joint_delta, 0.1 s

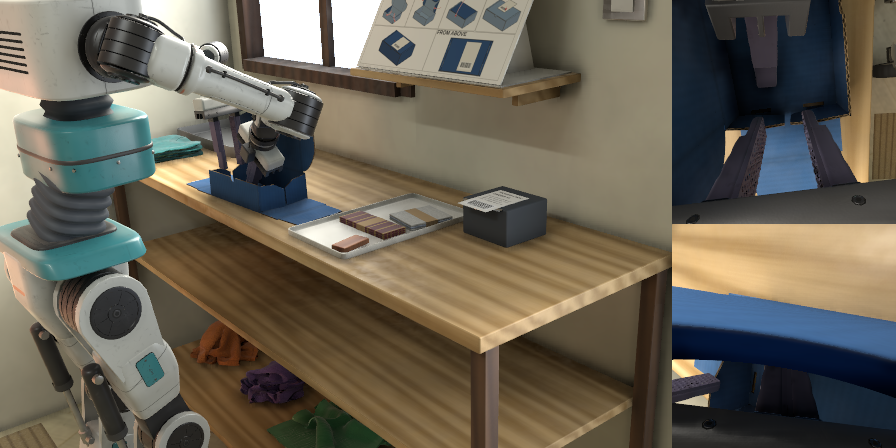R joints 62 16 -88 82 71 -43 67, 484 117 817, 16 61 -78, 0 -79 -62, 0. L joints 65 41 -72 98 74 -88 -37, 469 170 869, 2 -9 -100, -100 1 -3, 40. Torso joints 391. Base. Camera -541 -1432 1350, 60 73 -33, 75 -65 -6

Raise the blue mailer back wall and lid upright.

R519506494518496461526500 L489495490492496505499502 T498 B500500500
